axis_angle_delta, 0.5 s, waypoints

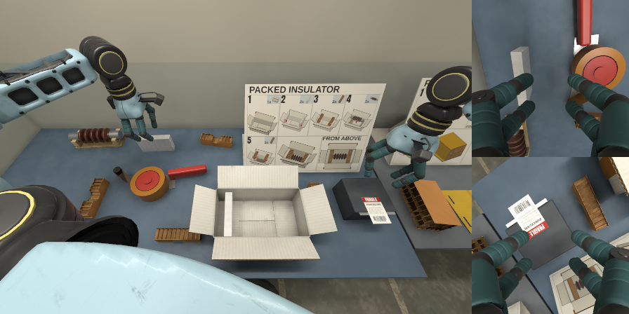R 485 -222 999, -24 0 -97, 14 99 -3, 46, tips 19 -31 131, 19 31 131, -19 31 131, -19 -31 131. L 379 435 990, 0 0 -100, -91 -42 0, 37, tips 18 27 131, 19 -26 131, -19 -27 131, -19 27 131. Base. Head 23 54. Camera 120 29 1404, 54 22 -81, 38 -92 0

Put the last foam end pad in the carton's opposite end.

right position: 0.0 0.0 0.0; rotation: -0.74 0.67 0.07 0.1; thumb: 0.0 0.0 0.0; index: 0.0 0.0 0.0; middle: 0.0 0.0 0.0; ring: 0.0 0.0 0.0
left position: 4.7 4.7 -4.6; rotation: 0.72 -0.14 0.68 0.7; gripper: 3.7; thumb: 0.0 0.0 0.0; index: 0.0 0.1 0.0; middle: 0.0 0.1 0.0; ring: 0.0 -0.1 0.0
base: 0.0 0.0 0.0
